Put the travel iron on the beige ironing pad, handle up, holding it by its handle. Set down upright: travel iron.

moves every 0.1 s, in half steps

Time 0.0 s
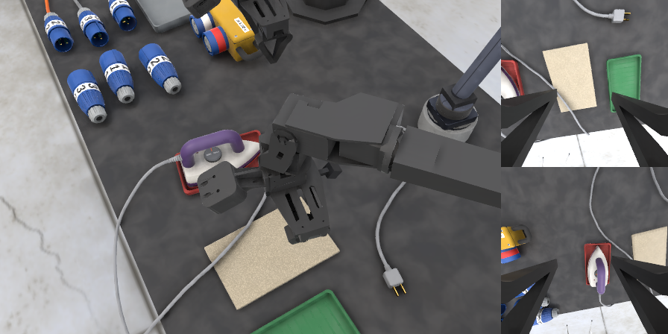C556 R502631398501600501530501405066 L512645326501600499529499404066

R500484500496500502496 L498484500502500504464
R496488496493502505500 L494488503503498506500
R489494493485504510500 L491494505503494508500
R479504488476506515500 L485500510503488510500
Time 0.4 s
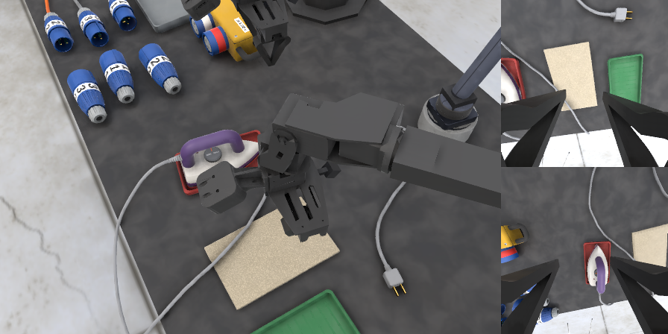C556 R501633398499600500529500404062 L511645327500600500531500405040

R470506485468508522500 L481508512501486510500
R464506482463510526500 L478518515501484510500
R460508480459512529500 L472526519501480512500
R458508481459512529500 L468530520502478514500
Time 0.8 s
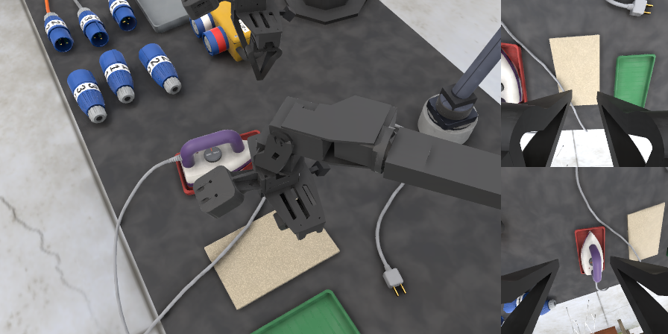C556 R496639394486598483525487404062 L507648329495600500541502409030

R458508481459512529500 L466532522500476514500
R458506481459510529500 L466534522500476514500
R459506478459510529500 L466534522502476514500
R459504478459510529500 L466530522502476516500
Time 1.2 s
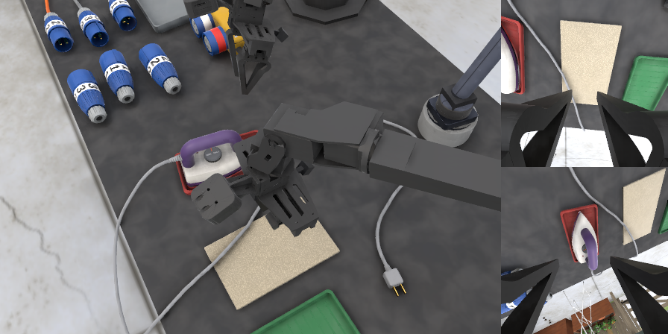C556 R490645391470590467521472406062 L502655332488599499554506416030

R459504478459510531500 L464530522502476516500
R459502478459510531500 L466530522500476516500
R461502478459508531500 L464530522500478516500
R465500478461506531500 L465528524502478516500
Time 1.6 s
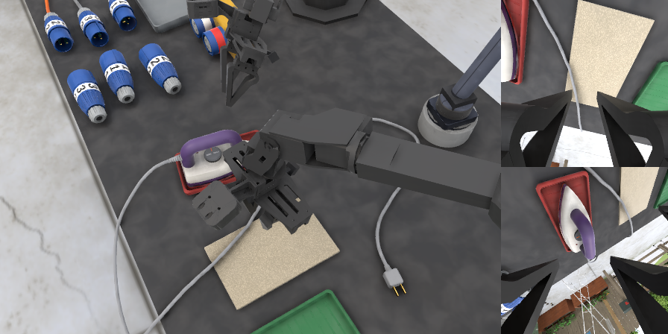C556 R483650388454576453518457412062 L498662335482598496565509425030

R467500478465504528500 L461526525502478518500
R473504479471502527500 L460520523502478518500
R478512480477500525500 L462514522502482516500
R482514482482498522500 L468508520504484514500
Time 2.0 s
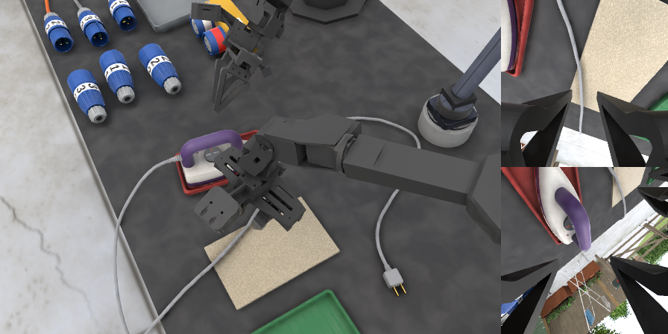C556 R478652385443560444518444420062 L493668337477597494574514434030

R486510483486496520500 L470504518504488514500
R490506487490496517500 L476498515503490512500
hold
hold
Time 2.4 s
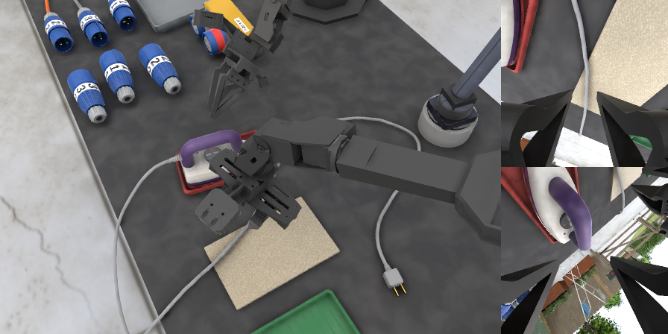C556 R476654384439553441523440423062 L491670339474596493577516438030

hold
R502494496500498502494 L489484507501500506492
R501500492 L489496507
R498508484 L487510510502500504493
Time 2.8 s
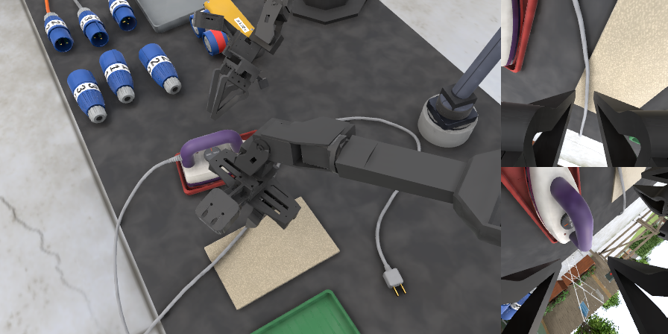C556 R476655384439553441524442422056 L491671339474596492577516438018

R495520470498496498500 L487528512
R491526455496496498489 L487540510
R488532447 L489542507
R482534446 L494538503502500504482
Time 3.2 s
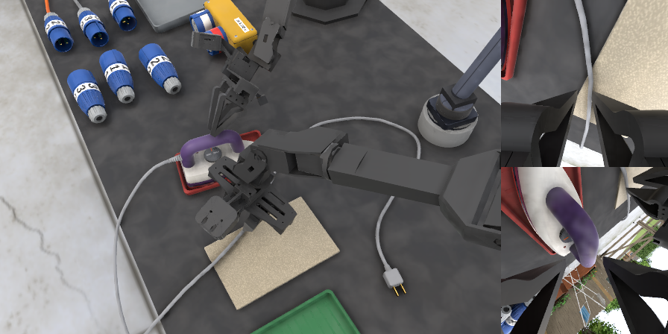C556 R475662378441555440523441423045 L489679340473596493577517438013

R483526454498498502500 L496524500
R486514461 L496508500
R489498475496498502500 L496498500500500502500
R492490483
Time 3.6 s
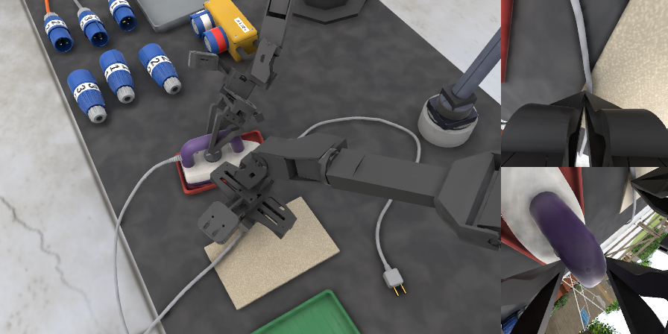C556 R474667374442555440524442422045 L489682340473596494577518438000

R493484489496498502460
R493482491496500502460
R493480491496500502460
hold
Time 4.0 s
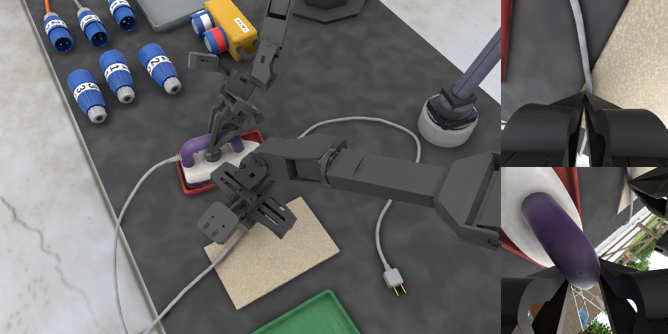C556 R474667373442555440525441423022 L490682340473596494577517438000

hold
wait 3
L494470503502500504500
L494454503503500506526
L496444500
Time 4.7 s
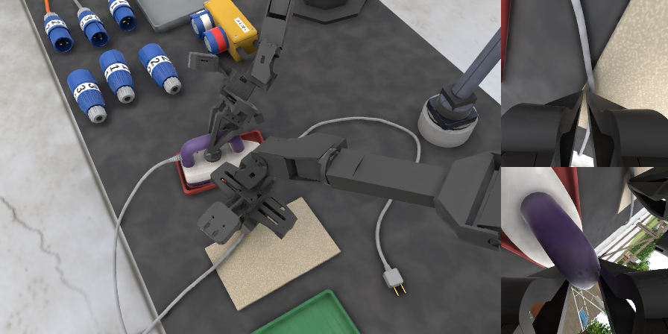C556 R474667373442555440525441423021 L490681340474596493577517438008

L498442498
L498454500503500506500
L498474500
L500494500502500504500
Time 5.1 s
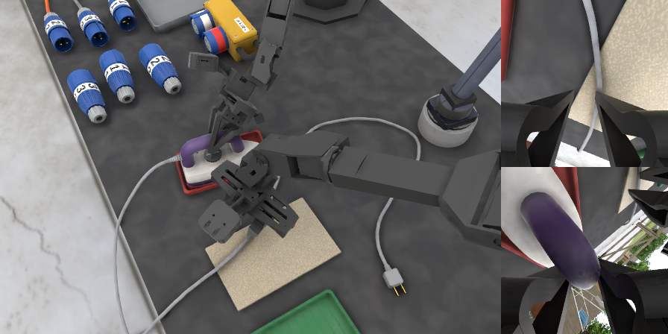C556 R474667373442555440525442423021 L491680339474596493577516438026

L496504500502500504497
L496508500
L496510500502500504475
L498508500500500502500
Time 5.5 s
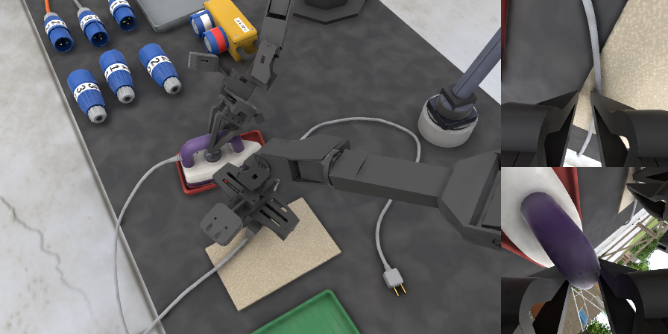C556 R474667373442555440525442423021 L490682340473596494576518438010

hold
hold
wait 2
L496468500502500504500
L494440501503500506500
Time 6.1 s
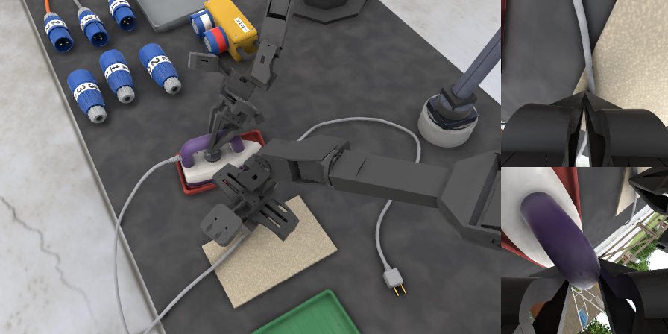C556 R474667373442555440525442423021 L490682340473596494577517438000

L500426498
L500418496505500507532
L496424500
L496442500
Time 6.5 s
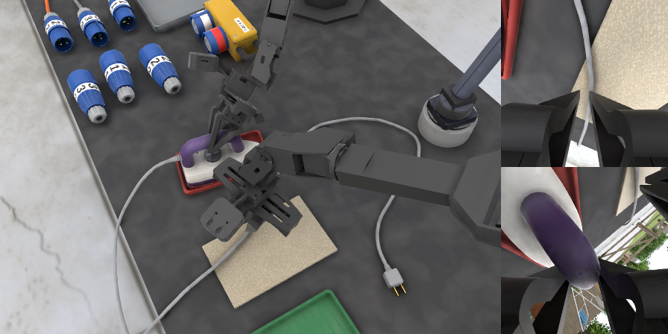C556 R474667373442555440525442423021 L491676339473596494576518438016

hold
L496464498
hold
hold
hold
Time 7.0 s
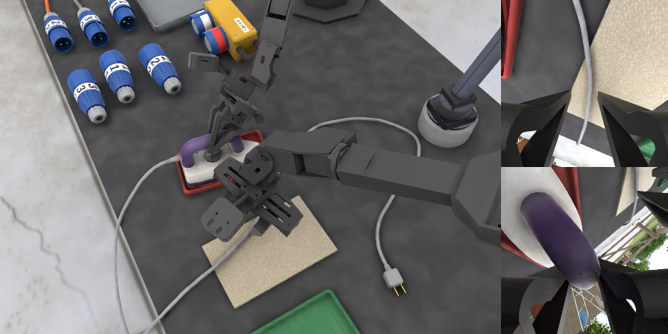C556 R474667373442555440525442423021 L492676339473596494577517438032

L500480498502500504500
L504496496
L502512496500500504500
L498520496502498504494
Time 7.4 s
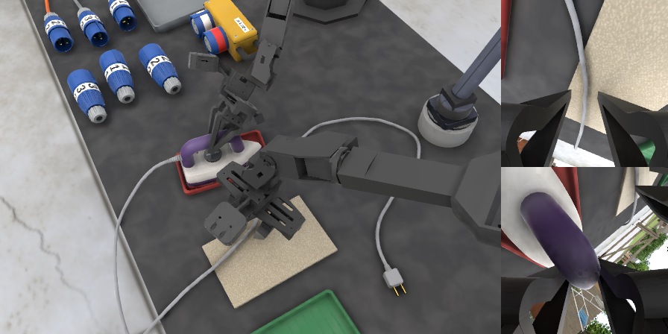C556 R474667373442555440525442423021 L493679338473596493577517438032

L494518499
L496518498500500502500
L496510498
hold
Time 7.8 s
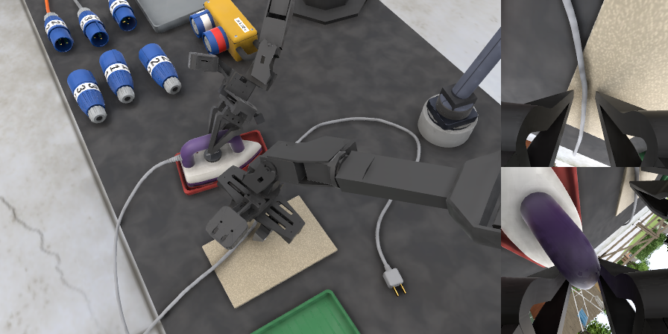C556 R474667373442555440525442423021 L492682338473596494577518438026

L496500498500500502474
hold
hold
L498498498
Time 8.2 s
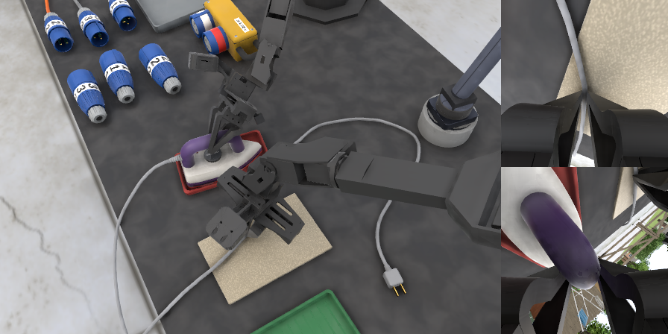C556 R474667373442555440525442423021 L492682338473596494577518438005

hold
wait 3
R492472499 L500480498504502504500
R492454499494502503500 L502462496507504507500
R492420497492502503500 L506444495509506511500
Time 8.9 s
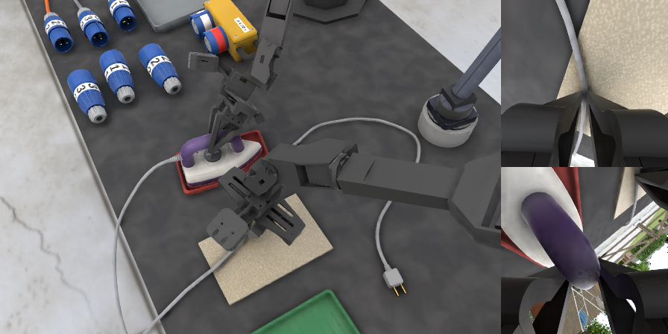C556 R474667373442556441525443422021 L493682338473596495576518437005

R493384495488502503500 L509426493512508515500
R498352478483500506500 L519412490516510518500
R507334453478498504500 L534410484516510520500
R525364421478494504500 L559428471518510520500
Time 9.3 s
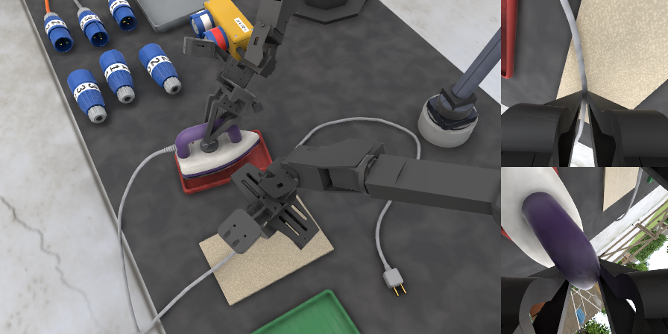C556 R474656371442555440526443422021 L498674335467594502571527435005

R548402392482488502500 L580446461518510520500
R566440372486484502500 L595464453518512520500
R573478363492482501500 L603472448516510520500
R571488363494482501500 L603478448516510520500
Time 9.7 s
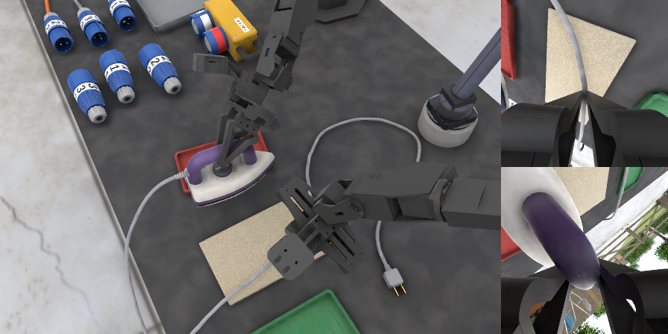C556 R483652352447553434533441426021 L513671327460591512565538433005

R564488370492484501500 L599480451516510520500
R555490383492486501500 L588482456516510518500
R547492400 L572482464516510518500
R535492420492494501500 L555484474514508517500
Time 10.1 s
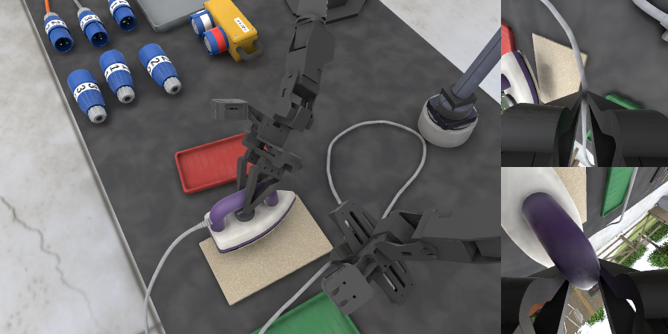C556 R492657335452554431537441428021 L528670320454586521557547433005

R525486441 L536486482514506515500
R514476460 L521486490509504511500
hold
hold
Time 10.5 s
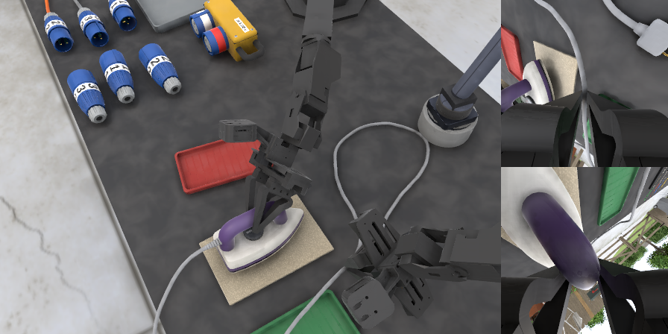C556 R494661330453554430538441429021 L532670318451583526553552433005

hold
R501464488492500503500 L496494502
R501476488494500503500 L496500502
R503488488 L498506502
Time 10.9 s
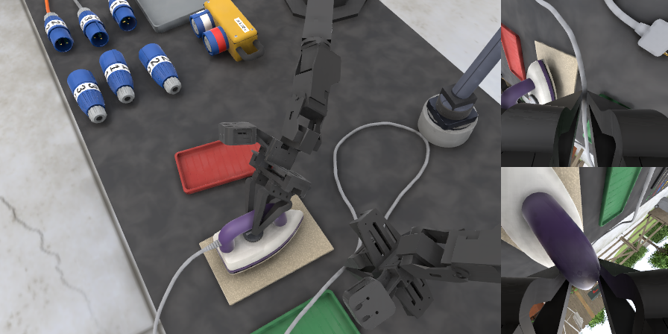C556 R494663330453555431537441428021 L531670318450582526553553434005

R505494487496500502500 L500514502
R505494487 L500516502500500500500
R507490487 L500516502500500500539
R506486485 L498516502
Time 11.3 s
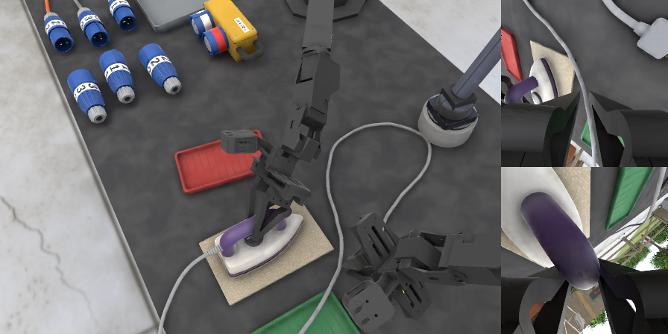C556 R494667330452555432537442427021 L532673318450583526553553434015

R507492487 L498516502500502500500
R505492487 L498512502
hold
hold
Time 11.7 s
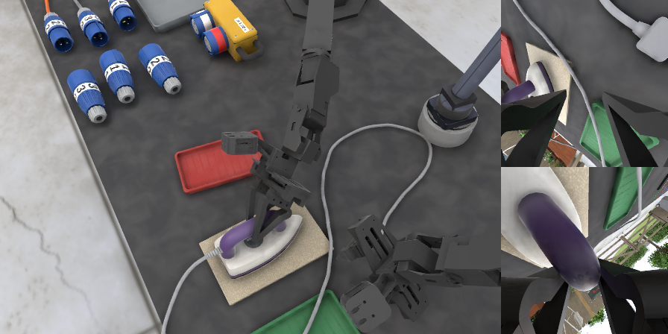C556 R494667329452554431537442428021 L532675318451583526553553433044

hold
R505492493496498498527
hold
hold
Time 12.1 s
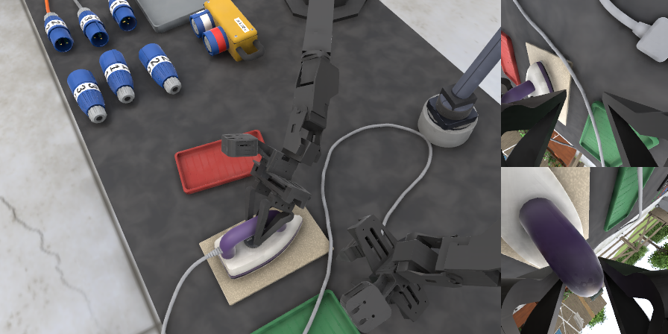C556 R494668329452554431537441428037 L532675318451583526553553433044

hold
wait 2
R504480496 L498496498
R503454494492500501500 L496486500503500506500
R503426494488500503500 L494472501503500508500
